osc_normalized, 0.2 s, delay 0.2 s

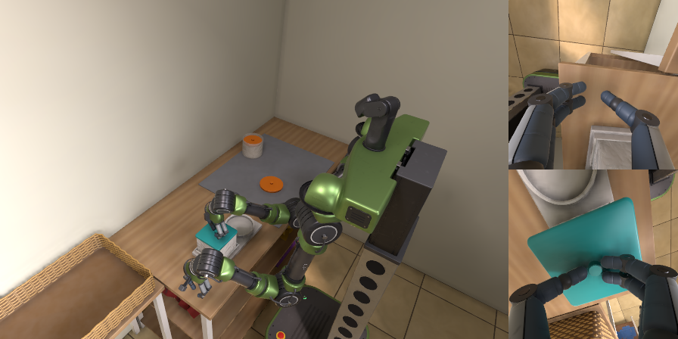R 489 231 931, -5 2 -100, -96 26 5, 17, tips 0 -16 128, 12 18 131, -12 18 131. L 395 452 883, 0 0 -100, 100 2 0, 21, tips 0 20 145, 12 -18 146, -12 -18 146. Base. Camera -120 918 2009, 42 -66 -63, -82 -57 5

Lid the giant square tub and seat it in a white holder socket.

[0.002, -0.033, 0.095, 0.000, 0.000, 0.000, 0.69, 0.000, 0.000, 0.000, 0.000, 0.000, 0.000, 0.000, 0.000, 0.000, 0.000, 0.000, 0.000, 0.000, 0.000, 0.000, 0.67, 0.000, 0.000, 0.000, 0.000, 0.000, 0.000, 0.000, 0.000, 0.000, 0.000, 0.000, 0.000]
